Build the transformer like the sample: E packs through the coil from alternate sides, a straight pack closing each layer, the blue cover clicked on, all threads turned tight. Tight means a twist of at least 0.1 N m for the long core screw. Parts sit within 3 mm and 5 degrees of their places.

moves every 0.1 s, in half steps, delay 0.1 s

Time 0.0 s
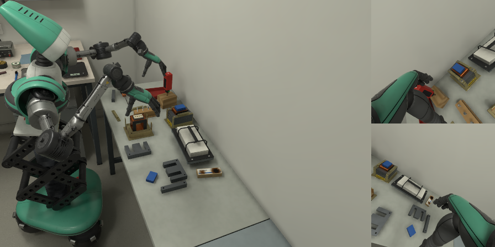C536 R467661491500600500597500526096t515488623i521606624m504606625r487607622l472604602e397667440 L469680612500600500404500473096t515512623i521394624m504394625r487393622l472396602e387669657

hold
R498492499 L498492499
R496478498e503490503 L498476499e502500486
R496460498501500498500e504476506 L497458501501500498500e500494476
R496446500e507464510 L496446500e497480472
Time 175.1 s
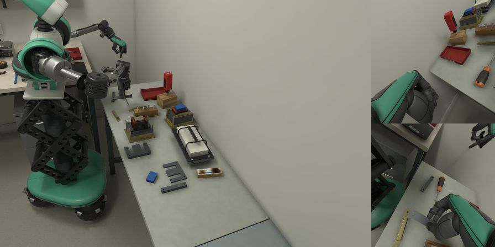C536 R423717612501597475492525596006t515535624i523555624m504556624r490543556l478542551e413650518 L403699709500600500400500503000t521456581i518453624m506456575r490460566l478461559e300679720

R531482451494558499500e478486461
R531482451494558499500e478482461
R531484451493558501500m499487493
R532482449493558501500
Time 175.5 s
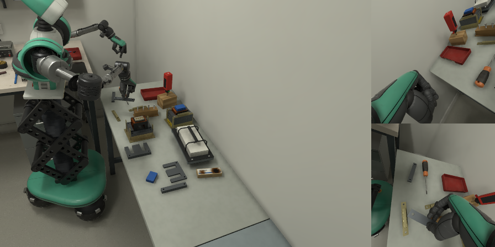C536 R430713601490596473532529590006t516535624i523555624m506557625r490543556l478542551e408647510 L403699709500600500400500503000t521456581i518453624m506456575r490460566l478461559e300679720

R532482449495556502500
R532484449495556502500
R532486449494558504500
R532488449496558505500
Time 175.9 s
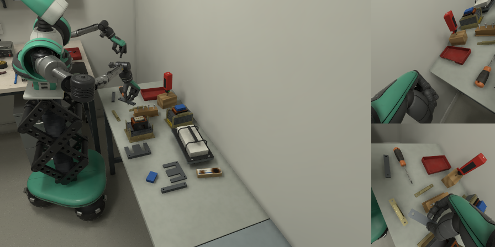C536 R436710590477594476566533568006t516535624i523555624m505556624r490543556l478542551e404646504 L403699709500600500400500503000t521456581i518453624m506456575r490460566l478461559e300679720

R532494449496556505500
R532498449496556505500
R530500448496558505500t504531485i498490496m500488494
R531500446498558504500e486492487
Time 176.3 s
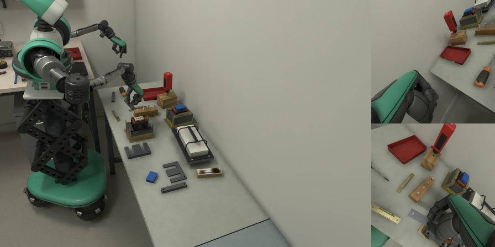C536 R443709579466593487587537533006t516535624i523555624m505556624r490543556l478542551e400646500 L403699709500600500400500503000t521456581i518453624m506456575r490460566l478461559e300679720

R531498446498556504500
R531498446497556505500
R529500447499558506500
R529500445500558504500
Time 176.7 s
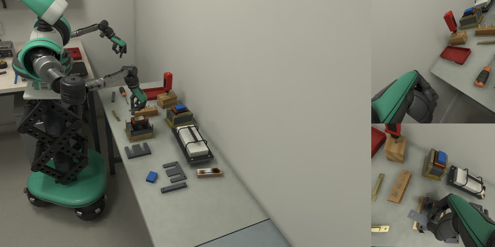C536 R450709567459591505591541489006t515535624i523555624m506557624r490543556l478542551e397645498 L403699709500600500400500503000t521456581i518453624m506456575r490460566l478461559e300679720

R529498445500556504500
R529498445500556504500
R529498447502558505500
R529500447502558505500
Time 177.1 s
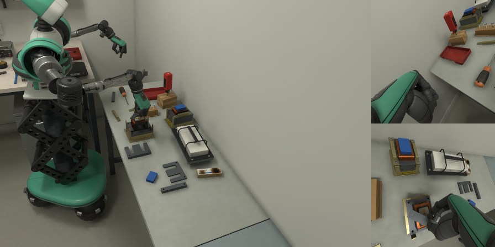C536 R455709557461590520579544457006t515535624i523555624m506557624r490543556l478542551e395645496 L403699709500600500400500503000t521456581i518453624m506456575r490460566l478461559e300679720

R527502446502556505500
R527510446503556503500
R524540452504552502500e500504500
R519572458502544501500e505510504
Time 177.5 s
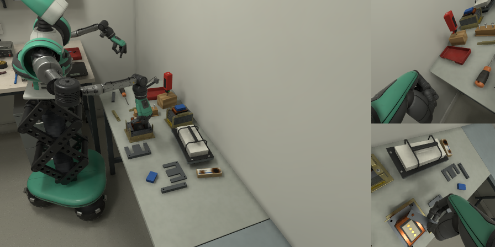C536 R461711546471588538553547430006t515535624i523555624m506557624r490543556l478542551e394646495 L403699709500600500400500503000t521456581i518453624m506456575r490460566l478461559e300679720

R513576471501532503500e505512504
R509560480502522501500i498491496
R504532491
R502510496
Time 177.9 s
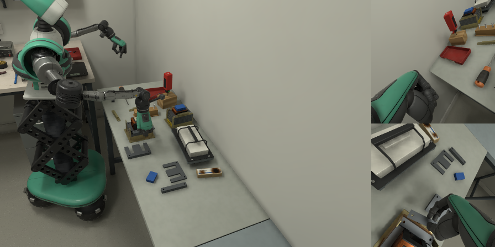C536 R464725541479587544536549421006t515535624i523555624m506557624r490543556l478542551e395648496 L403699709500600500400500503000t521456581i518453624m506456575r490460566l478461559e301680720

hold
R499498502500500500500
R497500503
R489508510502500501500
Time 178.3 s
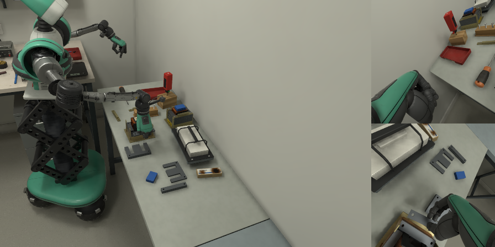C536 R464726541479587544536549421006t515535624i523555624m506557624r490543556l478542551e395648496 L403699709500600500400500503000t521456581i518453624m506456575r490460566l478461559e301679720

R481518518504500502500
R481516522504500502500
R486510522
R495504520
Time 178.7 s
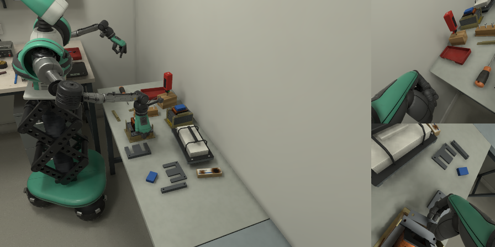C536 R461729544478586546536551422006t515535624i523555624m506557624r490543556l478542551e395649496 L403699709500600500400500503000t521456581i518453624m506456575r490460566l478461559e301679720

R501500516
R501498512500508500500i499492497
R498498508500516500500
R493500510502516501500
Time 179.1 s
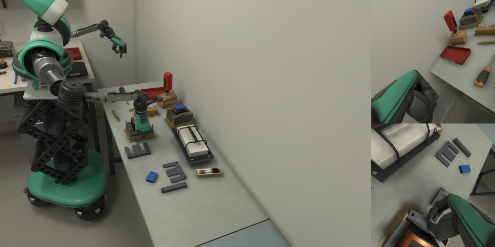C536 R461729548480586547533551420006t515535624i524555624m506557624r490543556l478542551e396650497 L403699709500600500400500503000t521456581i518453624m506456575r490460566l478461559e301680720

R491502511502512501500
R491508509500508500500
R493510506m499483492
R493508506
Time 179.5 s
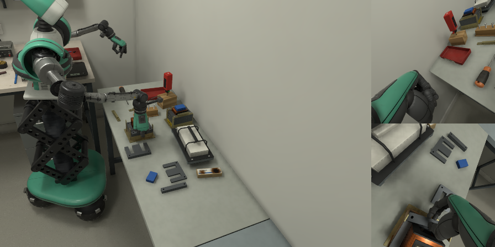C536 R460730549484586549527551418006t512537623i524555624m506560625r490543556l478542551e396650497 L403699708500600500400500503000t521456581i518453624m506456575r490460566l478461559e301679720

hold
hold
R496498505
R497492503t510529486i498493497
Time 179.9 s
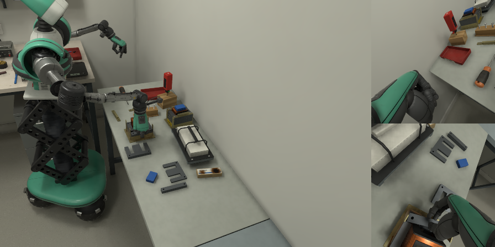C536 R460731549484586548527551418005t512537623i524555624m505560625r490543556l478542551e396650497 L403699708500600500400500503000t521456581i518453624m506456575r490460566l478461559e301680720

R499488497
R502488490
R505490485
R508492482t504520490i497488495m501485493
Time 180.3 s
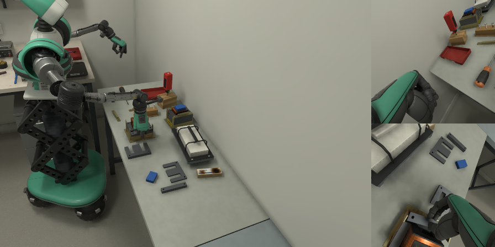C536 R461729548484586549527551418000t516548619i524553624m504557625r490543556l478542551e395650496 L403699709500600500400500503000t521456581i518453624m506456575r490460566l478461559e301680720

R510492478
R512492479500496500500t502514493i497486494
R513488482496486500500i497485494
R510488487494482499500t498492505i500498501m499501503r500497510l501497509
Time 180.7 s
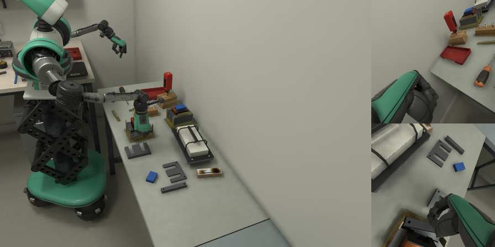C536 R463727543482586547530550419000t518549619i525554624m508550622r490543556l478542551e395649496 L403699709500600500400500503000t521456581i518453624m506456575r490460566l478461559e301680720

R504492495i499498501
Rt498494504i499496500
Rt498496502i499497499m499499500
Rt499498501i499496499r500501498l500500498
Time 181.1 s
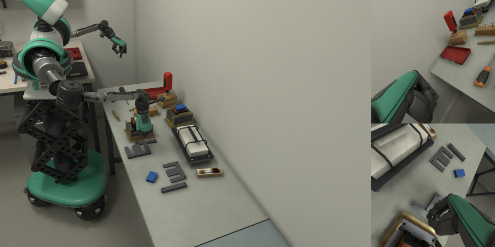C536 R464726542480587545534549420000t517546623i525554626m506550625r490540566l479539559e395649496 L403699709500600500400500503000t521456581i518453624m506456575r490460566l478461559e301680720

R494502508495492496500m500498499r500500497
R486504520490480493500r500500497l500500497
R484504526490480493500r500500497
R486504526494490495500t499498500m499500500r500501498l500501498
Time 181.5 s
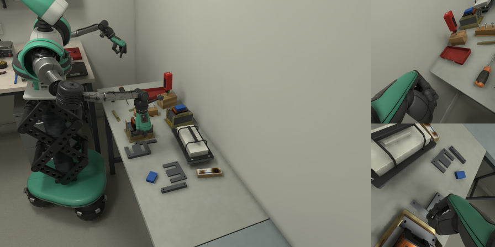C536 R462727544479590539543544421000t517546623i525553626m506549625r490540563l478539557e395649496 L403699708500600500400500503000t521456581i518453624m506456575r490460566l478461559e301680720

R493504521
R500502515
R503500512500506500500
R501500512500512500500
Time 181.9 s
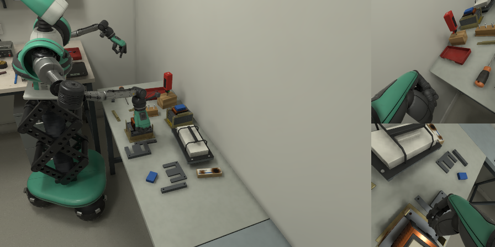C536 R461727549480591537544542421000t516545622i524553626m505549625r490541561l478540555e397650497 L403699709500600500400500503000t521456581i518453624m506456575r490460566l478461559e301679720

R498502510500516500500
R493504510500516500500
R492506507500510500500
R495510502
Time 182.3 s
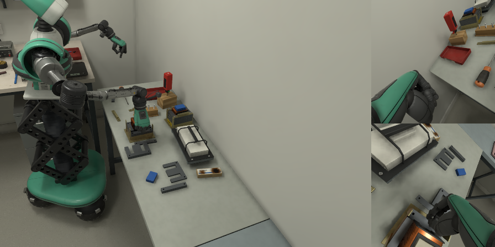C536 R460728551484591538536542417000t516545622i524553626m505549625r490541561l478540555e398650498 L403699709500600500400500503000t521456581i518453624m506456575r490460566l478461559e301679720

R497508501
hold
Rt500498500
hold
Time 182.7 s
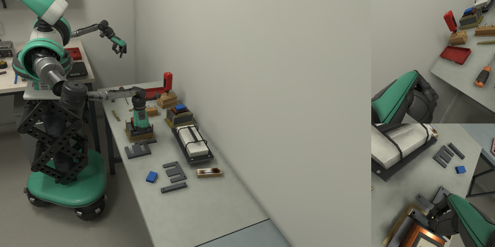C536 R460729551484591539536542416000t516545622i524553626m505549625r490541561l478540555e398651498 L403699709500600500400500503000t521456581i518453624m506456575r490460566l478461559e301680720

hold
R505498489t500496501i500500499m500503500
R511494476t499489502i500507500m500511501r500500502l500500502
R514494469495502497500t499483502i501511500m500515501r500499505l501498503
R512498468485506495500t500485501i500513500m501515500
